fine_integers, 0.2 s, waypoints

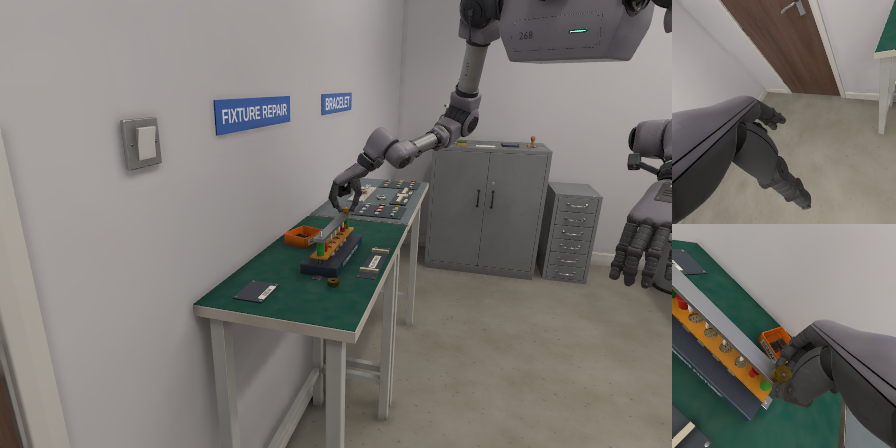R 335 -435 119, 0 1 -100, 74 -68 -1, 22, tips 13 29 124, 22 64 125, 5 67 125, -12 41 57, -27 39 53. L 381 348 206, 0 0 -100, -100 0 0, 96, tips 15 12 123, 26 -105 124, 5 -106 125, -16 -106 122, -40 -102 103. Base. Camera 1158 557 476, -59 -75 -30, -79 62 1
33541,-43492,11894,-28676,-12595,-67,2169,1310,2873,12368,2201,6428,12480,500,6656,12506,-1160,4134,5747,-2742,3882,5314,38150,34830,20608,-22205,22203,17,9600,1501,1197,12309,2592,-10542,12444,500,-10619,12530,-1612,-10633,12168,-3972,-10202,10318,0,0,0

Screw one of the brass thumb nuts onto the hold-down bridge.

33474,-43581,11994,-30196,-8494,33,699,1677,4187,11992,2108,5805,12294,500,5807,12199,-1160,4234,5547,-2742,3982,5114,38128,34780,20585,-22212,22217,11,9600,1500,1195,12310,2592,-10540,12445,500,-10617,12531,-1612,-10633,12168,-3972,-10201,10319,-2,-12,-4
